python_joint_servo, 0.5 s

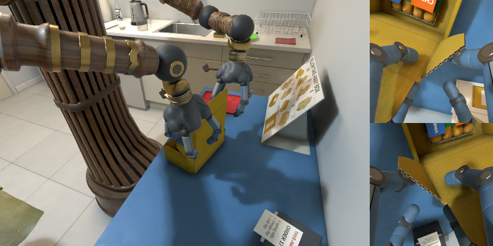R joints 63 90 -111 113 81 -56 37, 639 -284 966, 15 21 -97, 95 23 20, 64, tips 0 -42 179, 41 0 179, 0 42 179, -42 0 179. L joints 23 62 -80 90 67 -85 19, 696 -66 965, 3 -25 -97, -72 67 -19, 64, tips 0 42 179, 41 0 178, 0 -42 179, -42 0 179. Torso joints 423. Base. Camera 802 -721 1408, -33 71 -62, 92 39 -3
right.servo_j([1.096, 1.562, -1.932, 1.975, 1.422, -0.985, 0.648])
right.gripper.move(0.064)
right.move_thumb(0.000, -0.042, 0.179)
right.move_index(0.041, 0.000, 0.179)
right.move_middle(0.000, 0.042, 0.179)
right.move_ring(-0.042, 0.000, 0.179)
left.servo_j([0.395, 1.086, -1.401, 1.575, 1.169, -1.479, 0.334])
left.gripper.move(0.064)
left.move_thumb(0.000, 0.042, 0.179)
left.move_index(0.041, 0.000, 0.178)
left.move_middle(0.000, -0.042, 0.179)
left.move_ring(-0.042, 0.000, 0.179)
torso.move(0.423)
base.move(0.000, 0.000, 0.000)

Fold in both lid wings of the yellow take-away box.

right.servo_j([1.143, 1.553, -1.897, 2.024, 1.440, -0.970, 0.662])
right.move_thumb(0.000, -0.041, 0.178)
right.move_index(0.041, 0.002, 0.178)
right.move_middle(0.001, 0.042, 0.179)
left.servo_j([0.426, 1.066, -1.373, 1.639, 1.190, -1.484, 0.372])
left.move_index(0.042, -0.002, 0.179)
